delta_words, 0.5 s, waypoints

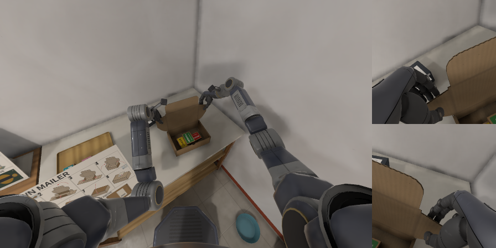R 107 534 584, -30 94 -16, -42 2 91, 20, tips 15 29 124, 24 64 126, 6 64 126, -10 40 66, -21 39 59. L -146 533 469, 33 94 12, 40 -2 -92, 20, tips 15 -29 124, 21 -64 125, 4 -64 125, -12 -65 122, -28 -67 110. Base. Camera 725, 0 77 64, 100 0 0

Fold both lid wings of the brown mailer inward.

R right 0 close 19t500508500i500488500m500489500r500500500l500500499 L right 0 close 13t500494500i500507500m500507500r500509500l501511500 B500500500
